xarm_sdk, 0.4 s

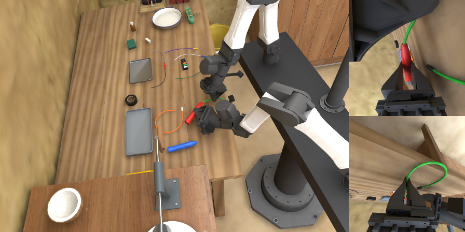R 336 -240 19, 48 15 -87, -21 98 5, 3. L 433 -188 45, 72 -60 -35, -24 26 -94, 21. Camera 575 541 1088, -4 -58 -81, -95 26 -14
right.set_servo_cartesian([336.1, -239.5, 19.0, 176.8, 29.8, -169.3])
right.set_gripper_position(35)
left.set_servo_cartesian([433.0, -188.4, 44.8, -110.4, 2.5, -130.8])
left.set_gripper_position(241)

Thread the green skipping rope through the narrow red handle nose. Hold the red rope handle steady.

right.set_servo_cartesian([350.3, -241.1, 26.9, 177.4, 25.9, -162.6])
right.set_gripper_position(0)
left.set_servo_cartesian([432.8, -188.5, 44.9, -110.4, 2.5, -130.9])
left.set_gripper_position(127)
